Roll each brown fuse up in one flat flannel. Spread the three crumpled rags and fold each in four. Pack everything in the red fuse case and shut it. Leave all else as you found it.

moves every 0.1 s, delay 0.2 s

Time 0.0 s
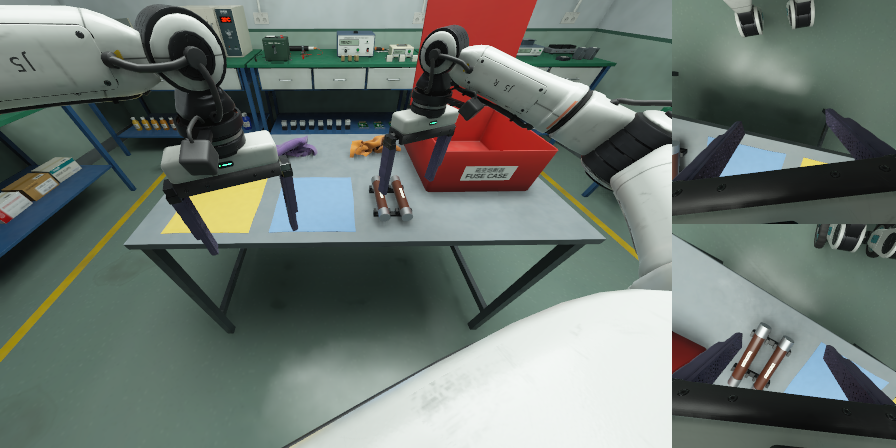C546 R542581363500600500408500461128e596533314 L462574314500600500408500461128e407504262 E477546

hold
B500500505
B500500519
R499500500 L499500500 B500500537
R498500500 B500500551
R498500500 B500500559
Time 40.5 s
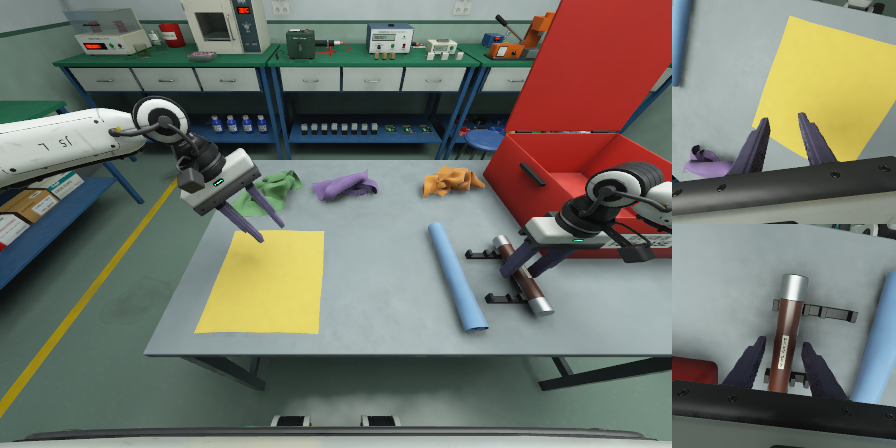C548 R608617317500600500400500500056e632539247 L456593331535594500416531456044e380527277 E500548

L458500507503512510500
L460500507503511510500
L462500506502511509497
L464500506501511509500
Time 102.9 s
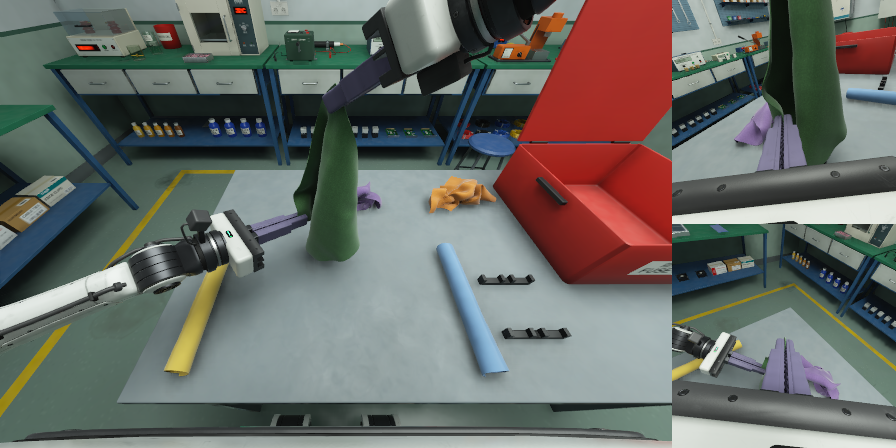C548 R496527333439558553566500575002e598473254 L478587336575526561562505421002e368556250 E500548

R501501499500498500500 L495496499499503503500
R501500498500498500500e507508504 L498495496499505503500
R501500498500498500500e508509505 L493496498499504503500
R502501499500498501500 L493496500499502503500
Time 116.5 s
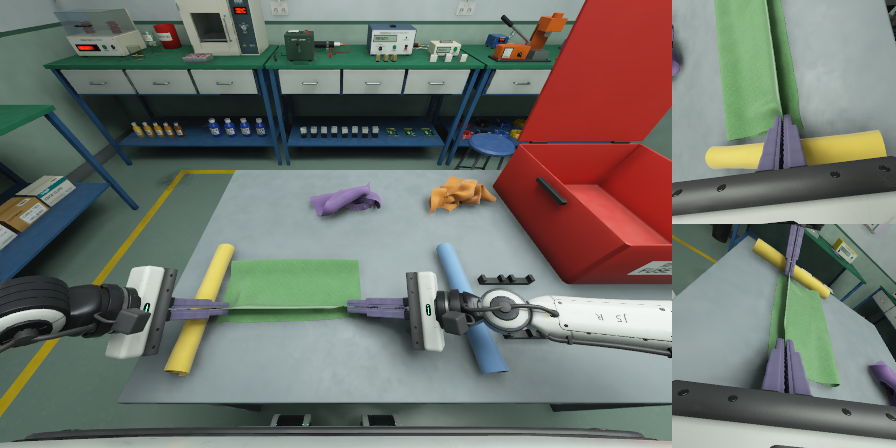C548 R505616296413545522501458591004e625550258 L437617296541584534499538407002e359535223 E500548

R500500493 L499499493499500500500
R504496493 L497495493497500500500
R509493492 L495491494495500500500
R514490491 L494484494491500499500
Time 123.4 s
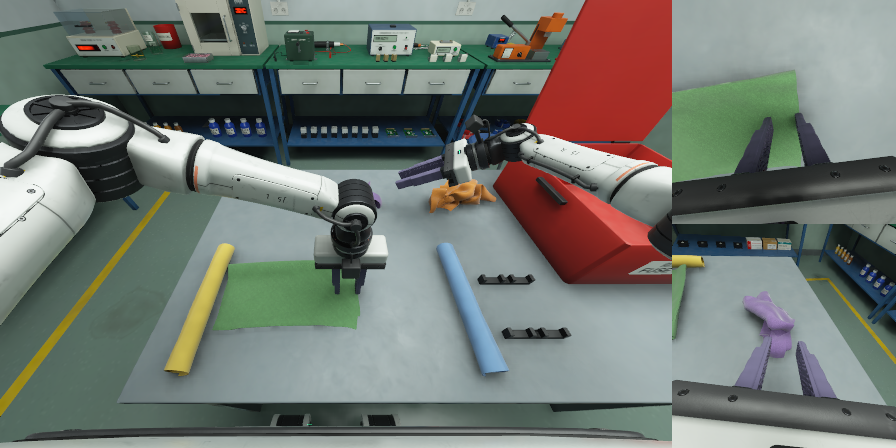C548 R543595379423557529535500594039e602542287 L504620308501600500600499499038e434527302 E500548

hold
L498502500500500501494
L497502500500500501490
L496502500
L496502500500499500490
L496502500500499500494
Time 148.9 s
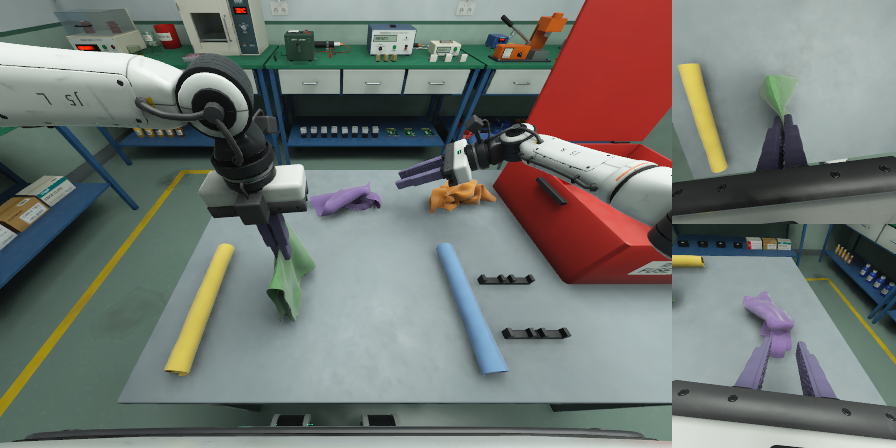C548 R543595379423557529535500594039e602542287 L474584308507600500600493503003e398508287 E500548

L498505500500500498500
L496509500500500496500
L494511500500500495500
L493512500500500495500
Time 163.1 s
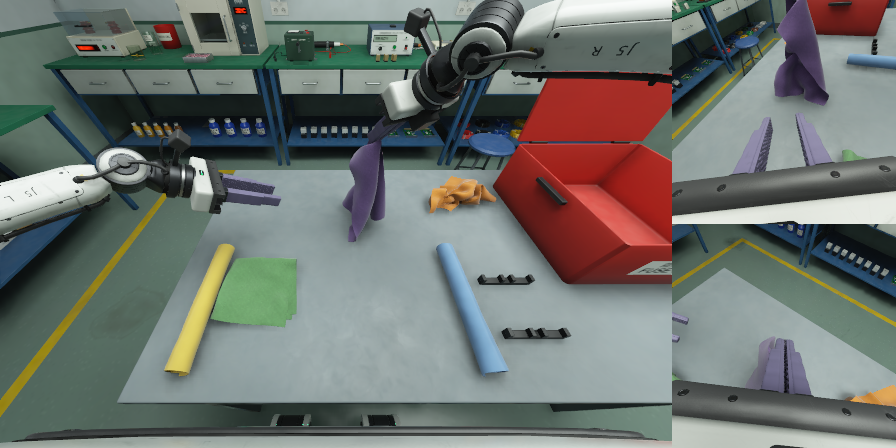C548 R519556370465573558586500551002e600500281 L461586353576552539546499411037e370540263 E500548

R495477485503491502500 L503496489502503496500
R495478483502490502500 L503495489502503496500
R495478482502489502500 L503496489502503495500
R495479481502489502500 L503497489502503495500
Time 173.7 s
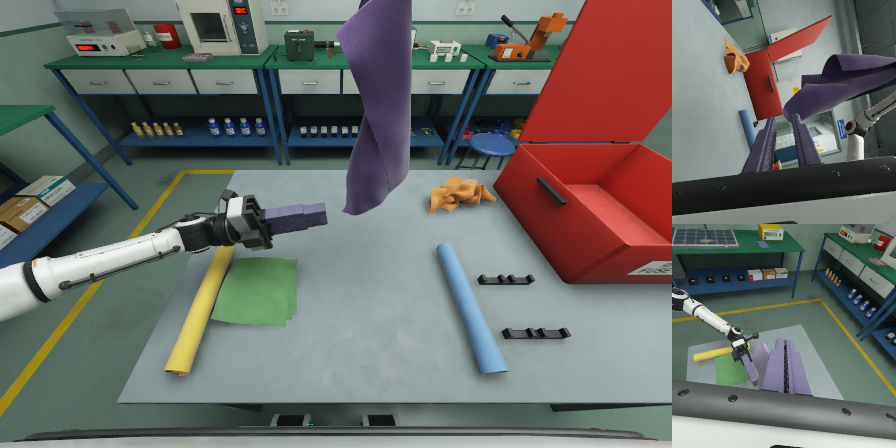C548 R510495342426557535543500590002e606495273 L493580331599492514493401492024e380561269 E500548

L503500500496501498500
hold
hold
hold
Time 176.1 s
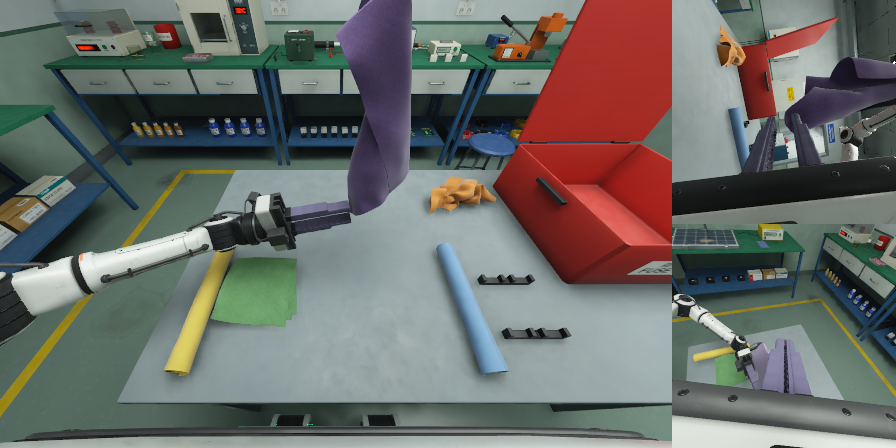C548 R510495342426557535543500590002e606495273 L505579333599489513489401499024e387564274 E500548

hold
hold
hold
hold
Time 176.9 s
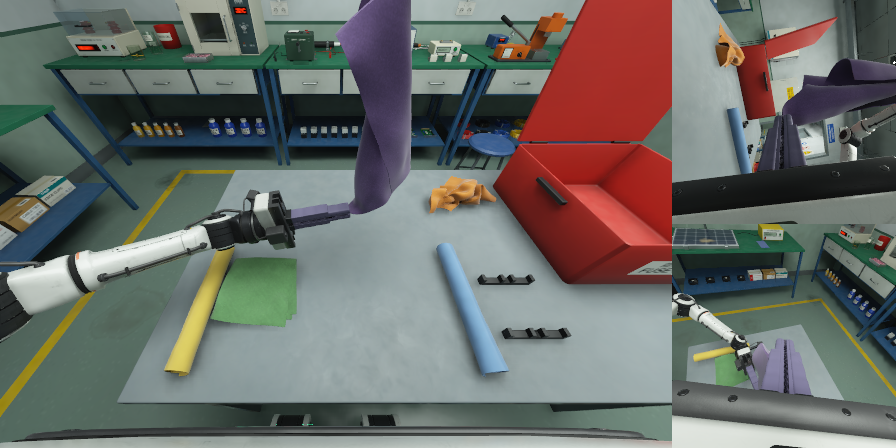C548 R510495342426557535543500590002e606495273 L505578333599489513489401499002e386564274 E500548

hold
hold
hold
hold
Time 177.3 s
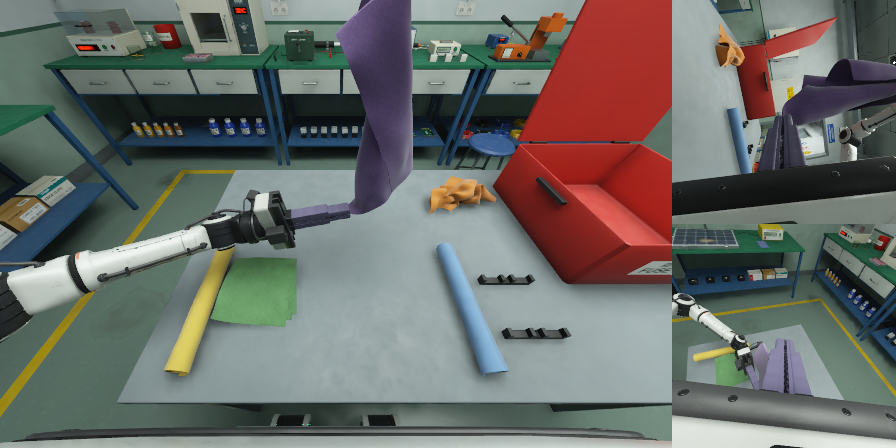C548 R510495342426557535543500590002e606495273 L505578333599489513489401499002e386564274 E500548

hold
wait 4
R501501500 L499499500501500501500
R505504500 L493496500504499503500
R510508500 L487493501508499505500
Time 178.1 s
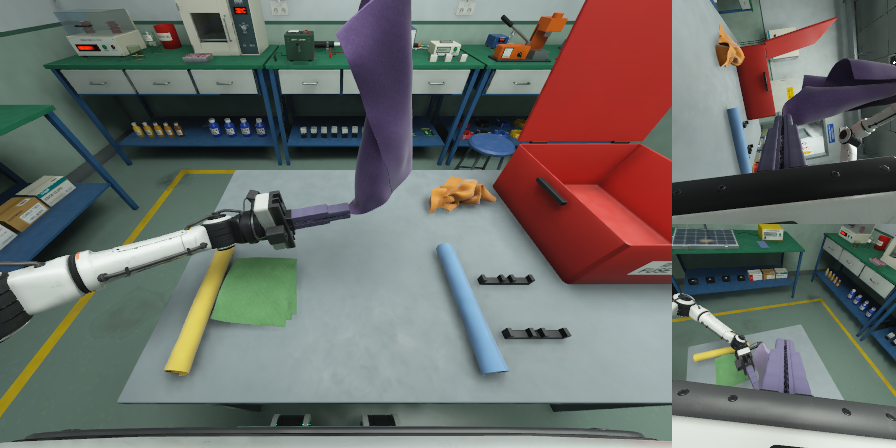C548 R510495342426557535543500590002e606495273 L505578333599489513490401499002e386564274 E500548

R513511499 L482490501510499507500
R515513499 L479489501511499508500
R516514498 L477488502512499509500
R517515499e512508491 L477487502513500509500
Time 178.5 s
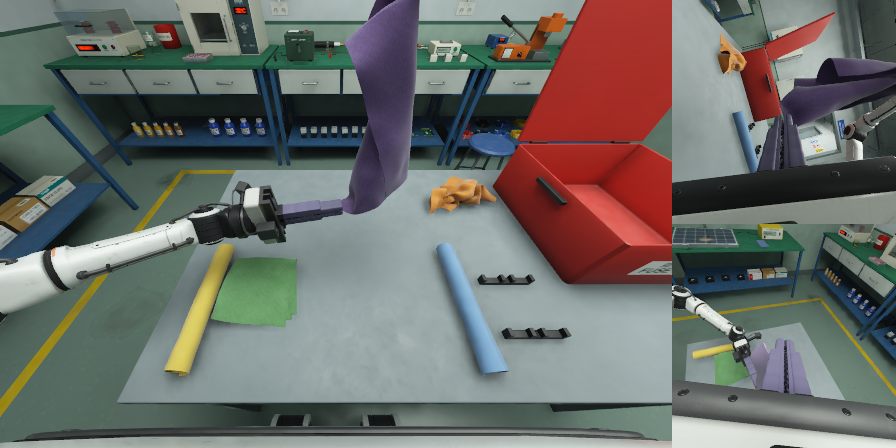C548 R515499342426557535543500590002e610499270 L498575333599496514498401486002e380557271 E500548

R517517499 L478487502514500509500
R517517498 L479486502514500510500
R516517499 L482485501514501510500
R515517499 L485485502514501510500e492477494
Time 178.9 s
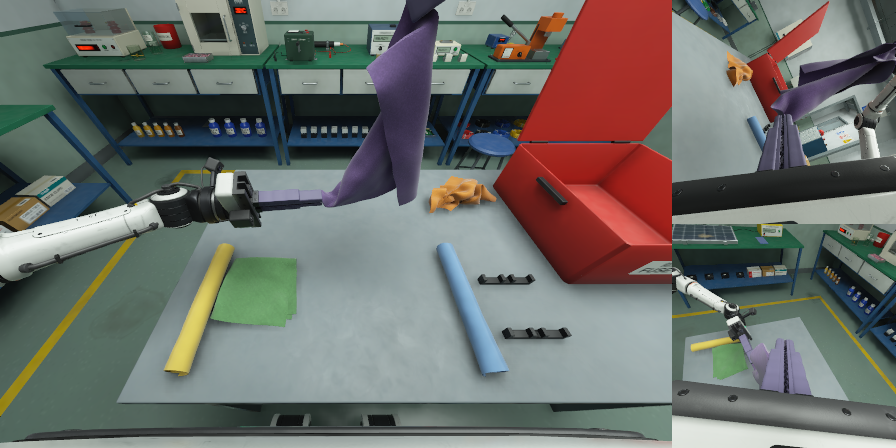C548 R522506341426557535543500590002e616504266 L488569334598507516512407467002e374547267 E500548

R514519499 L489484502514501510500
R513520498 L491483502513502510500
R512521498 L493481502514502510500
R512523499 L494479503515502510500
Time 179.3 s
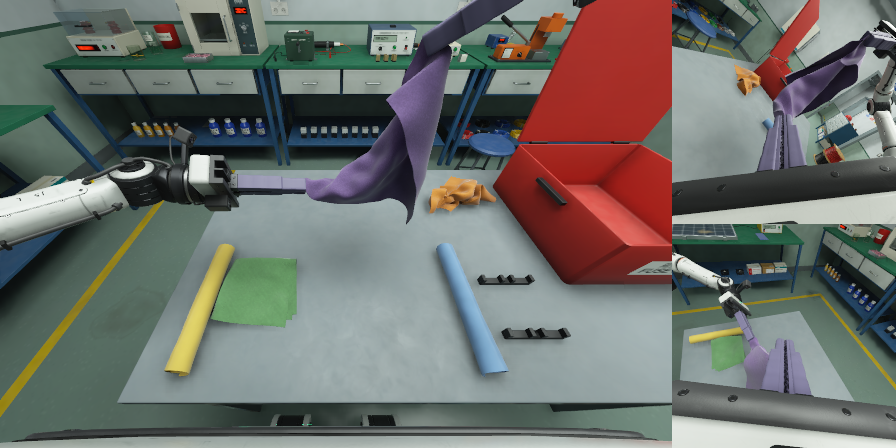C548 R529514341426557535543500590002e621509263 L482562335597519517525419447002e371539265 E500548

R513524499 L495477503515503510500
R513525499 L495476503515504511500
R511526499 L495476503514503511500
R510526499 L496477503514503510500
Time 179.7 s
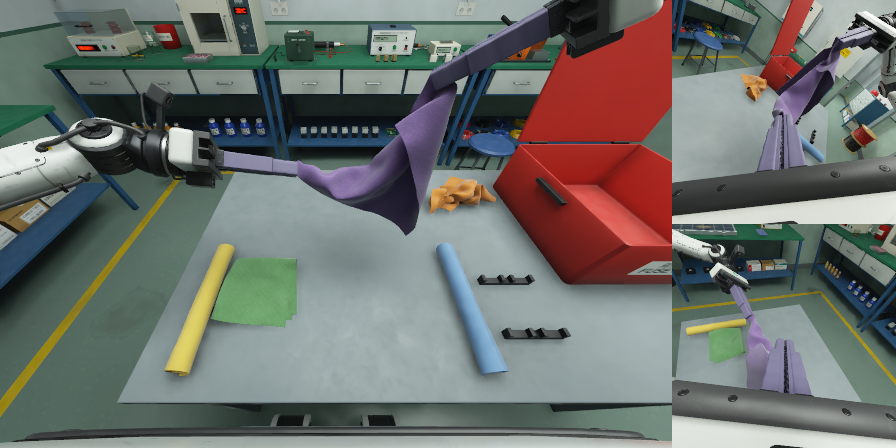C548 R534524340426557535543500590002e625515259 L479553336594530519534437430002e370531264 E500548

R508526499 L498478502513504510500
R506527499 L498479501511504510500
R504526499 L499481501509503509500
R502526499 L501483501508503508500
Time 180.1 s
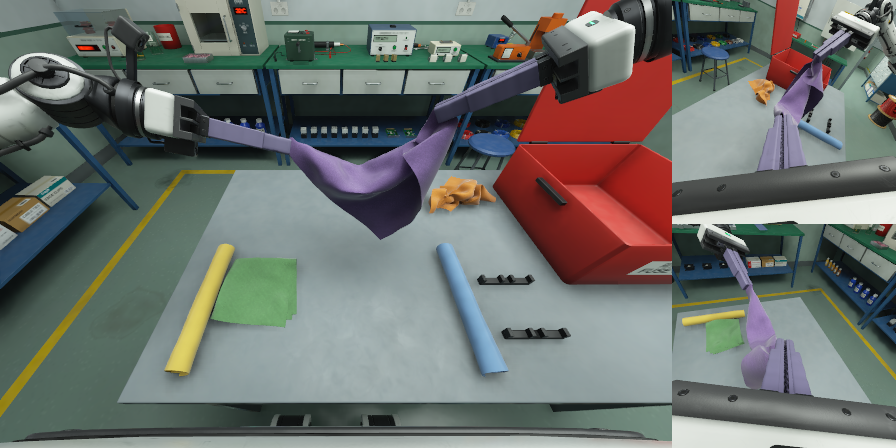C548 R538536340426557535543500590002e628521255 L478543337589540521538459417002e371524265 E500548

R500527499500499500500 L506485500508503508500
R499529499500498501500e503507495 L511486500508503508500
R498530499501498502500e503508495 L516485500507503509500e512479510
R498530499501498503500e503510496 L518485500506502509500e515476511
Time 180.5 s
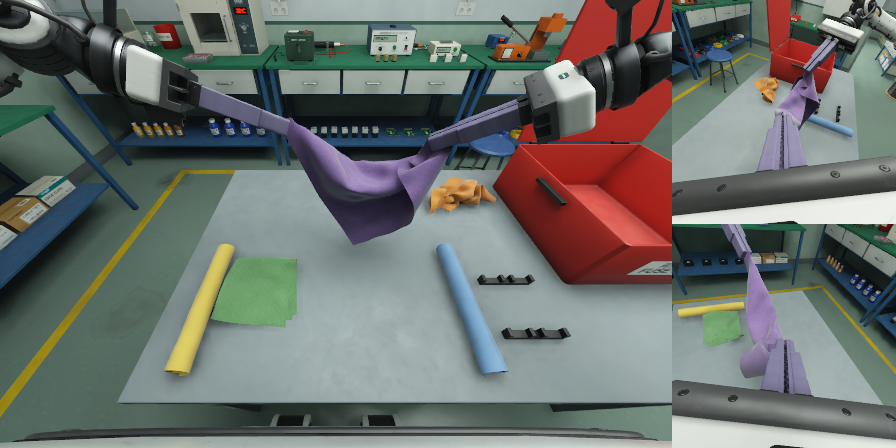C548 R539548339425557534542500591002e629524253 L479535337584549523538475411002e374518268 E500548

R498531498501498504500 L520486500506502508500e516479512
R498531499501497503500 L522488500506503508500e518480513
R498529499502497503500 L522488500505503507500
R498526499502498503500 L521490500504502507500
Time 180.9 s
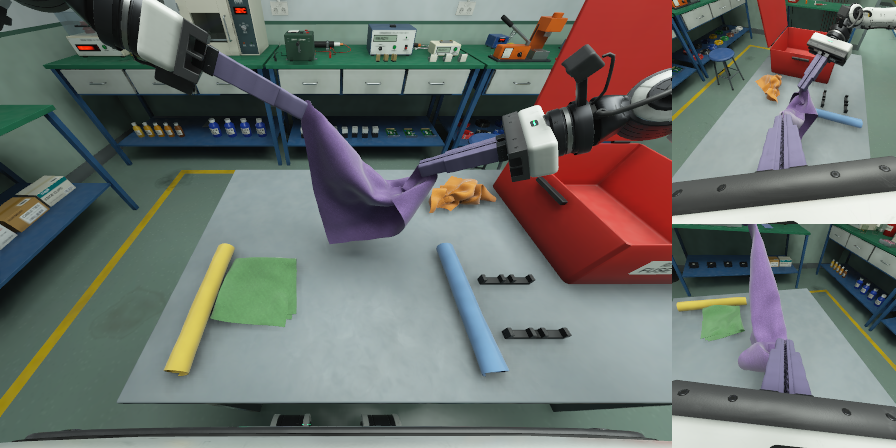C548 R538562339421552533539500592002e630529252 L488529337578557524537488408002e382508273 E500548

R498522499501498503500 L518491500504502505500
R498517499501498502510 L515492500503501504500
R498512499501499501504 L510495500502501503500
R499507500500499501519 L506497500
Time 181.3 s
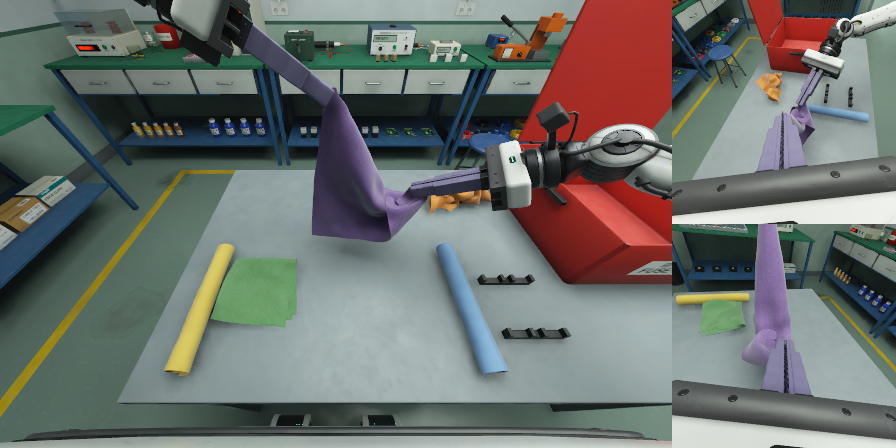C548 R537572338418548531535500593002e630533253 L496525337573563526535498406002e389502278 E500548

hold
R500500500500500500500
L500500500
hold
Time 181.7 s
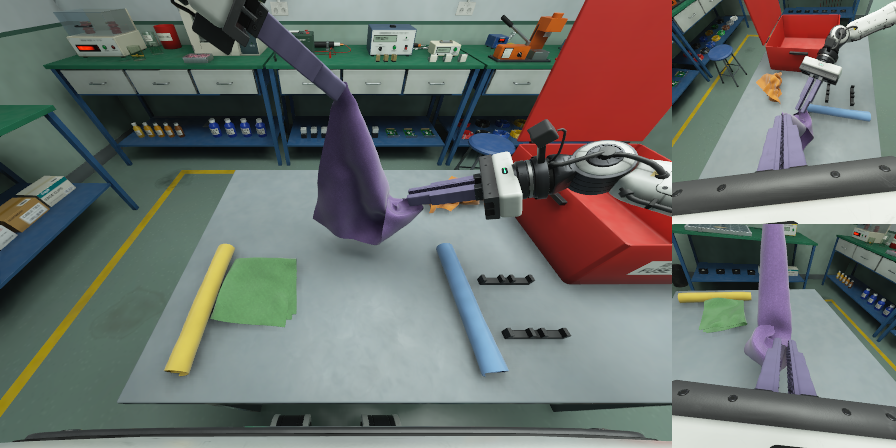C548 R536575338417547530534500594003e630534253 L499524337572564526534500406002e391501278 E500548

hold
R501500500500500500509
R508499500
R516498500500500500510
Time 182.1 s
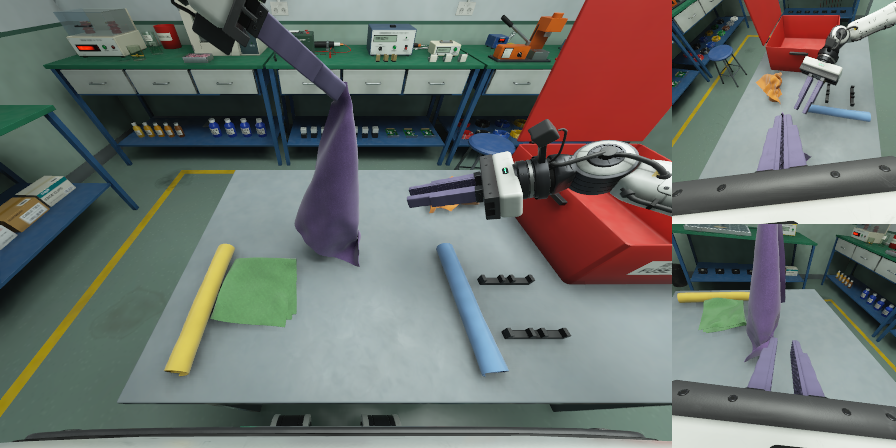C548 R536575338417547531535500594030e630534253 L499524337572564526534500406002e391501278 E500548

R520497500
R519497500
R511499500
hold
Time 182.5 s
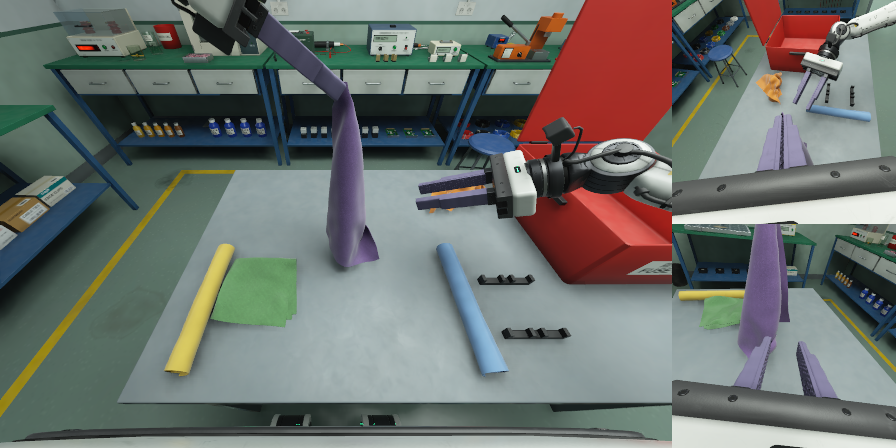C548 R543574338417547531535500594040e631534249 L499524337572564526534500406002e391501278 E500548

R500500500
hold
hold
hold
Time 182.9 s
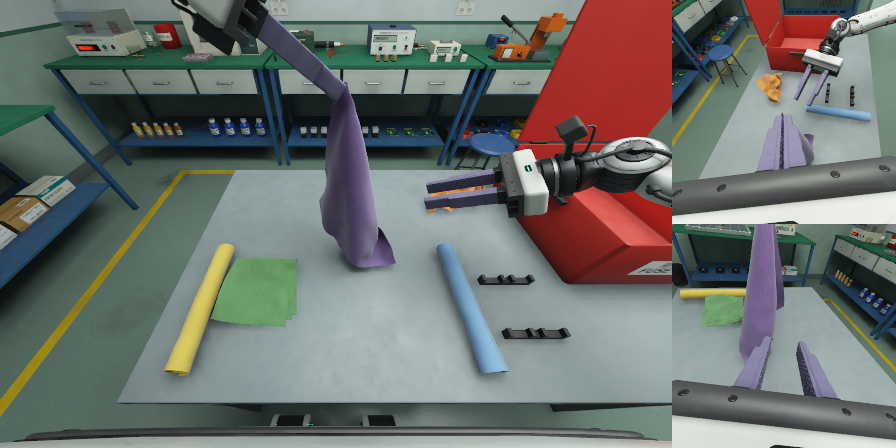C548 R545574338417547531535500594040e631534249 L499524337572564526534499406002e391501278 E500548

hold
hold
hold
hold
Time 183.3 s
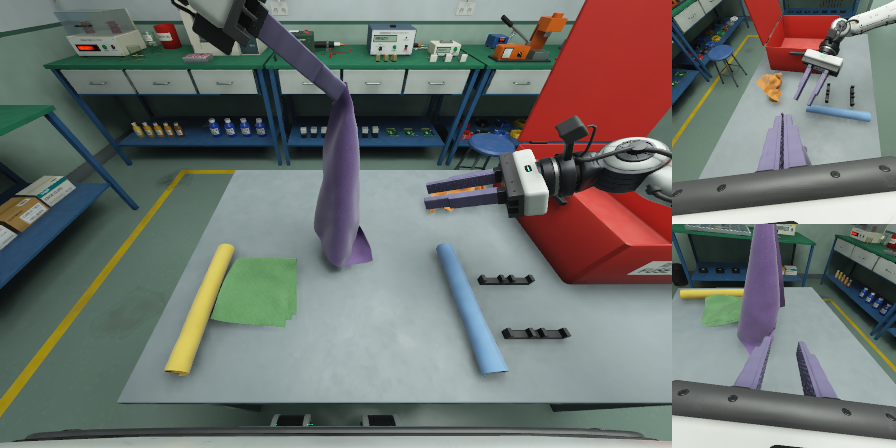C548 R545574338417547531535500594040e631534249 L499524337572564526534500406002e391501278 E500548

hold
hold
hold
hold
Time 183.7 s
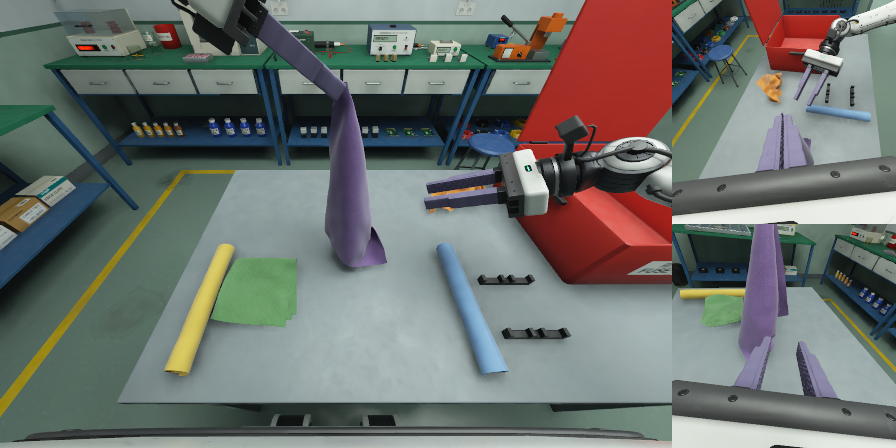C548 R545574338417547531535500594040e631534249 L499524337572564526534500406002e391501278 E500548

hold
hold
hold
hold
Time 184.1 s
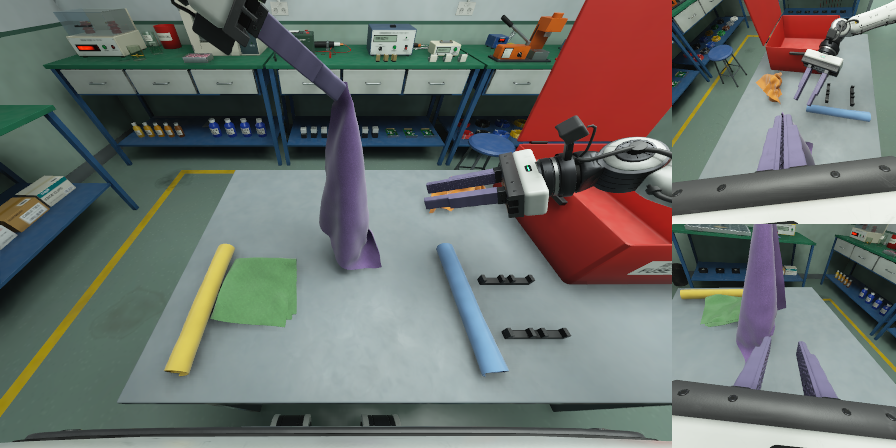C548 R545574338417547531535500594040e631534249 L499524337572564526534500406002e391501278 E500548

hold
hold
hold
hold
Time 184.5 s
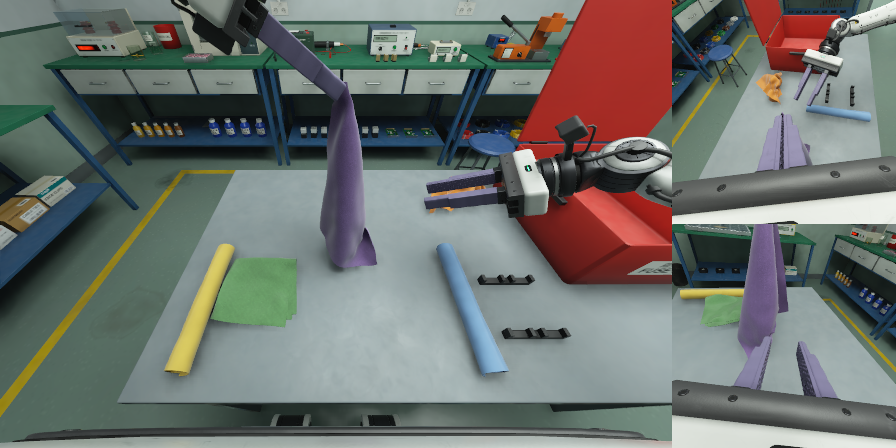C548 R545574338417547531535500594040e631534249 L499524337572564526534500406002e391501278 E500548

hold
hold
hold
hold
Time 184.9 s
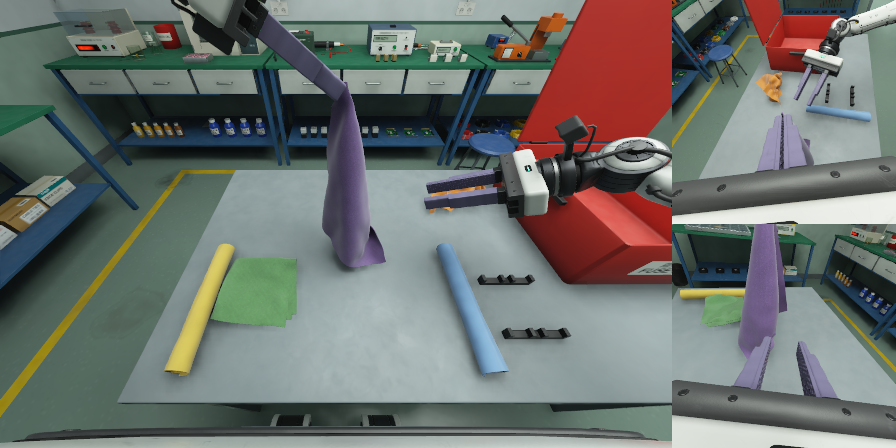C548 R545574338417547531535500594040e631534249 L499524337572564526534500406002e391501278 E500548

hold
hold
hold
hold
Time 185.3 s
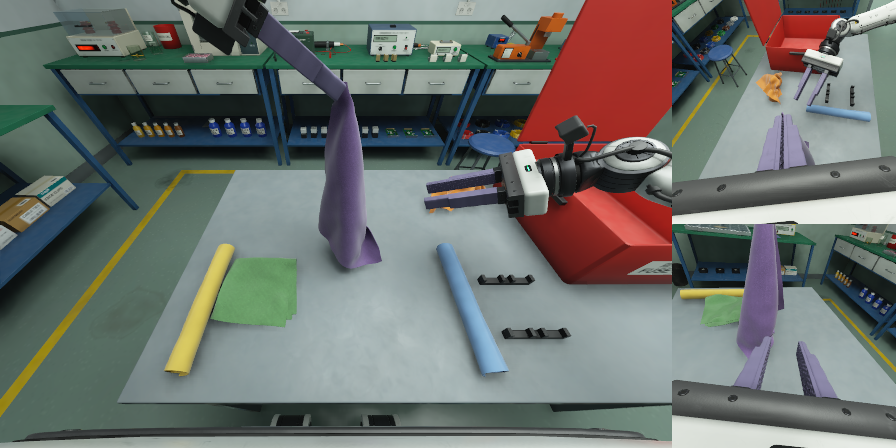C548 R545574338417547531535500594040e631534249 L499524337572564526534500406002e391501278 E500548

hold
hold
hold
hold
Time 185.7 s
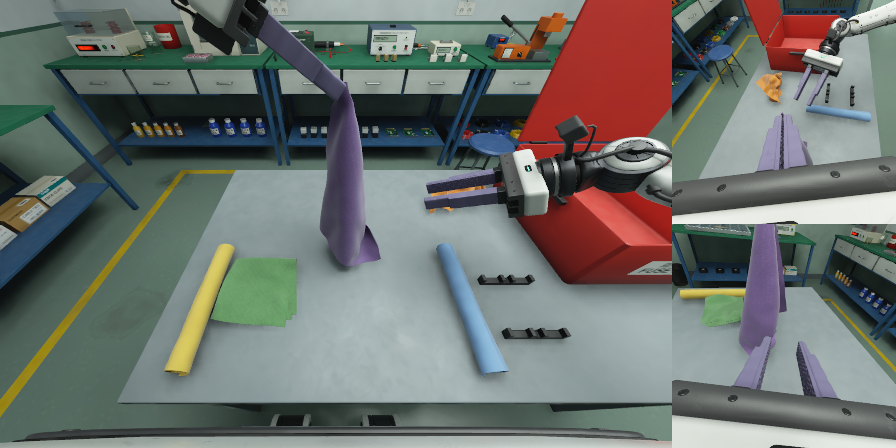C548 R545574338417547531535500594040e631534249 L499524337572564526534500406002e391501278 E500548

hold
hold
hold
hold
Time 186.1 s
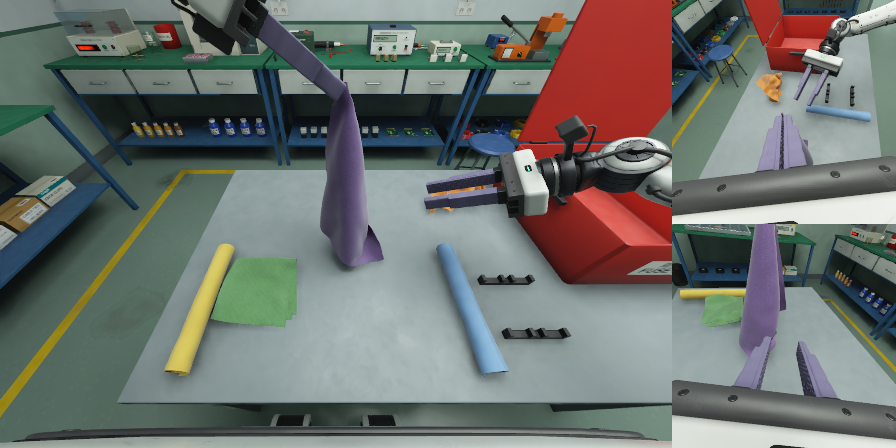C548 R545574338417547531535500594040e631534249 L499524337572564526534500406002e391501278 E500548

hold
hold
hold
hold
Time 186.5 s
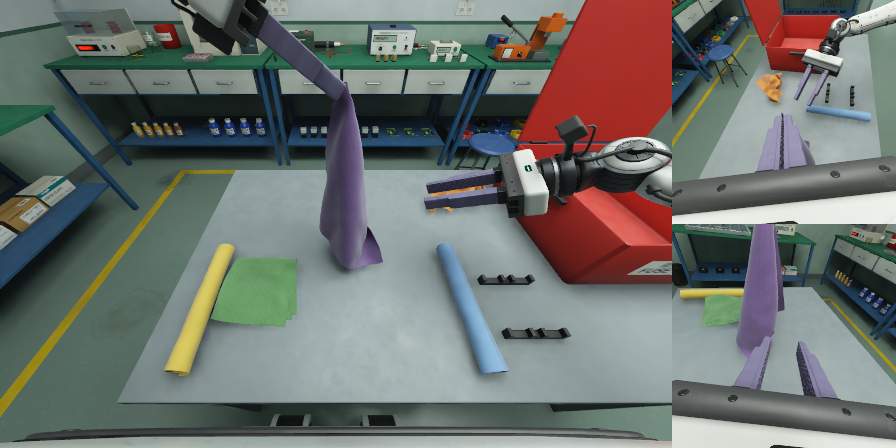C548 R545574338417547531535500594040e631534249 L499524337572564526534500406002e391501278 E500548

hold
hold
hold
hold
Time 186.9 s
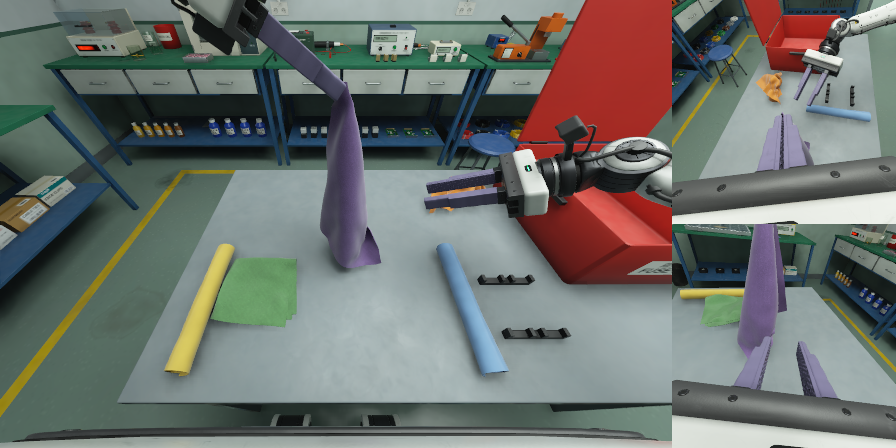C548 R545574338417547531535500594040e631534249 L499524337572564526534500406002e391501278 E500548

hold
hold
R500501499500500501500 L500499500503503502500
R499503499500499502497 L501499500506506504500
R499504498501499502500 L501499500508508505500
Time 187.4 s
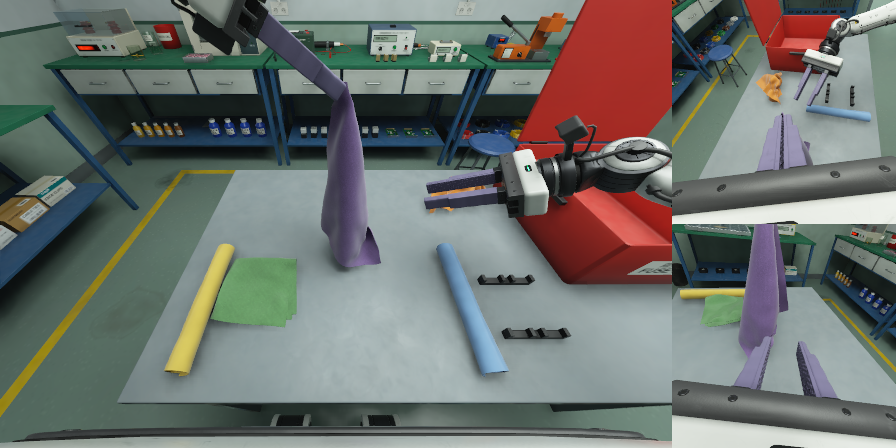C548 R545574338417547531535500594040e631534249 L499524337572564526533500406002e391501278 E500548

R499504498501499502500 L501499500509509505500
R499504497501499502500 L501498499509509505500
R498505497501499503500 L501498499509509506500
R498505497501499503500 L501498500510510506500
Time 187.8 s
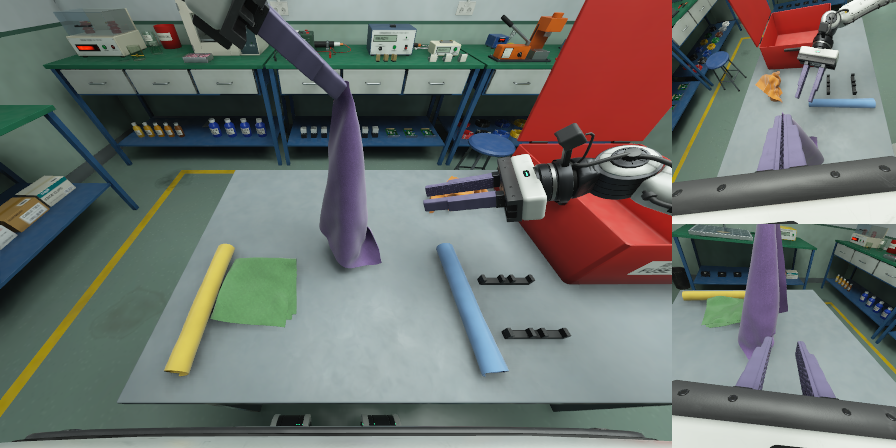C548 R545575337415544530533500594037e631535249 L499523337571566525521514403002e393501280 E500548

R498506497501499503497 L501498500510511506500
R498506497501499503500 L500498500511512506500
R498506497501499503500 L500498499511513507500
R498505497501498503500 L501498499511513507500
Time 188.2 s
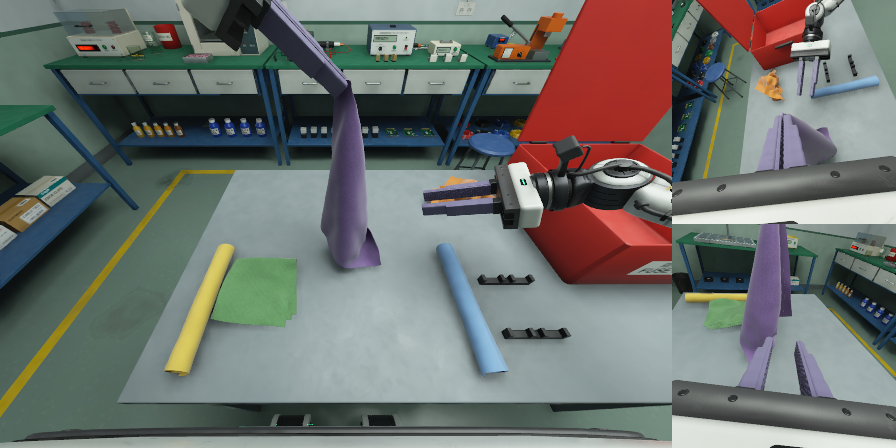C548 R544578336413539529532500595034e631537248 L500522337568569524504530405002e395500281 E500548

R498505497501498503500 L502498500511513507500
R498506497501499503500 L501498500511513507500e507495502
R499506497501499503497 L501497499511513507500
R499505497501499503500 L501497499511514507500
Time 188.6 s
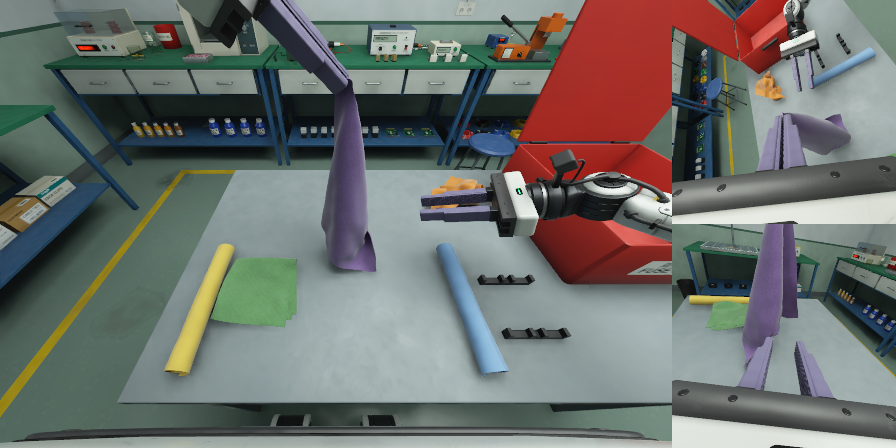C548 R543580334410535528530500596034e631539248 L500521337566572523481545413002e398499283 E500548

R498505497501499503500 L501498500511514507500
R498505497501499503500 L501498500511514507500
R498505497500499503500 L501497499511514507500
R498504498500499502500 L501498499510514506500
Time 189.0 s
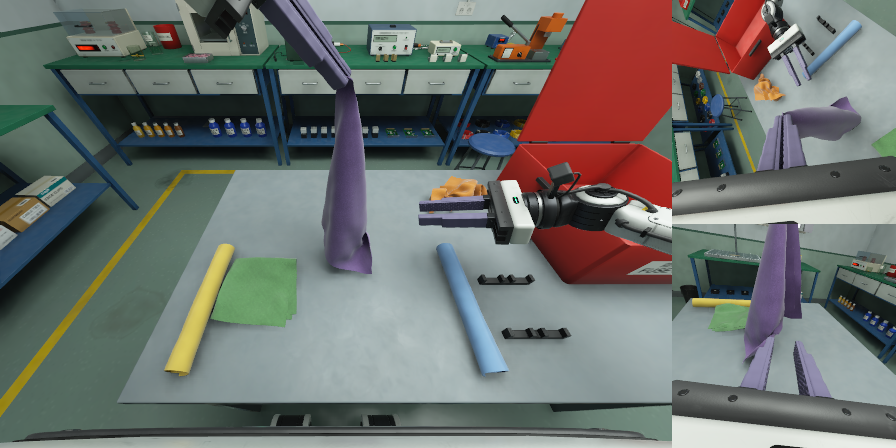C548 R542583333409530527528500596031e631541248 L500520336562575522459556428002e401498284 E500548

R499504498501499502497 L500498500509513506500
R499503498501499502500 L501498500509513506500
R499503498 L501498499509513506500
L501498500508512505500
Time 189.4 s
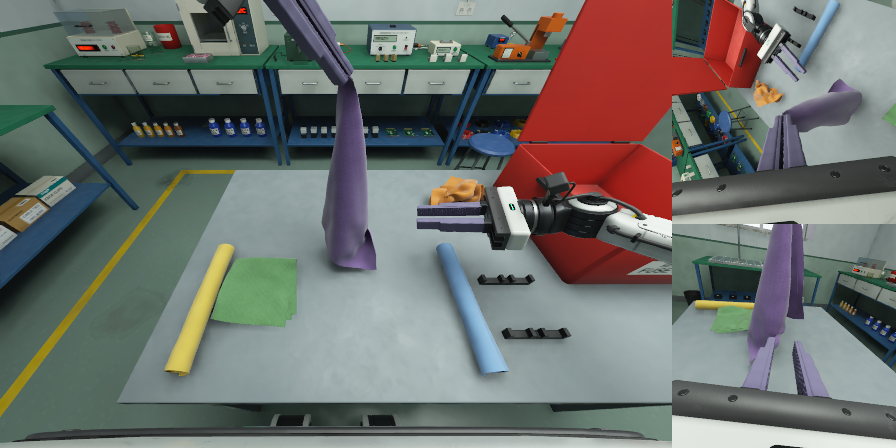C548 R542584332407527526527500596028e631542249 L501519336559578521440560448002e404498285 E500548

L501498500508511505500
L501498500507511505500
L500498499507511505500
L500499499506510504500
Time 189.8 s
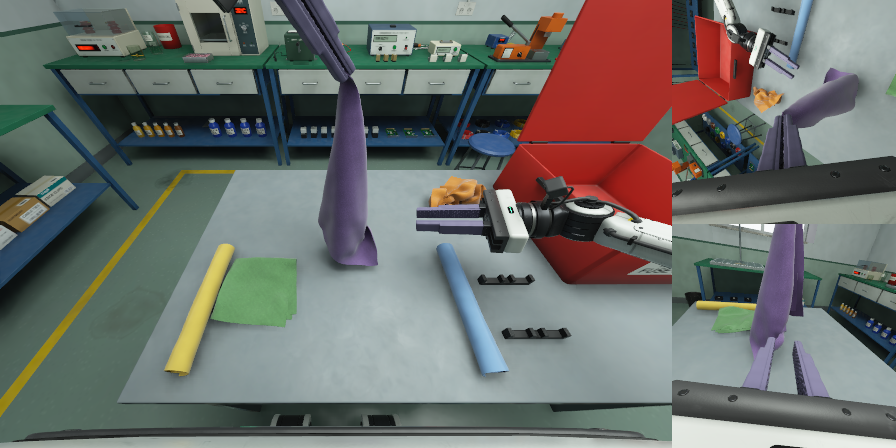C548 R541585332407526526526500596028e630542249 L501518336557580520427560468002e406497287 E500548

L500498500505508503500
L501498500505507503500
L501499500504506503500
hold
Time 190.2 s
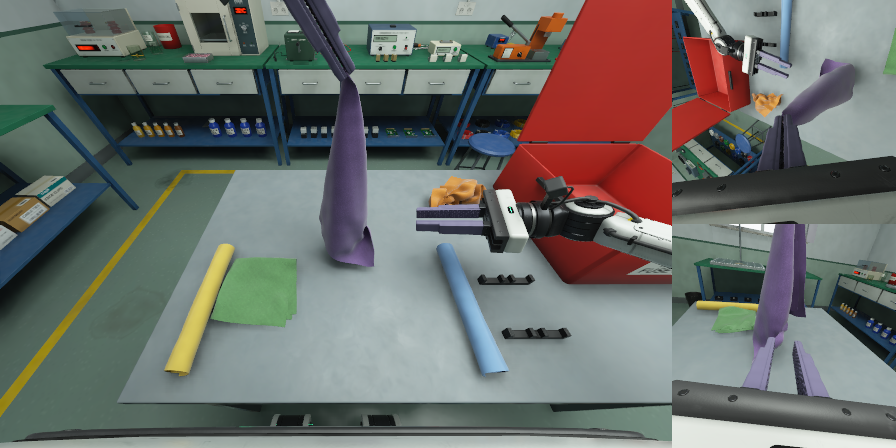C548 R541585332407526525526500596028e630542249 L501518336555581519420558484002e408497287 E500548

L500500500501501500500
hold
hold
hold
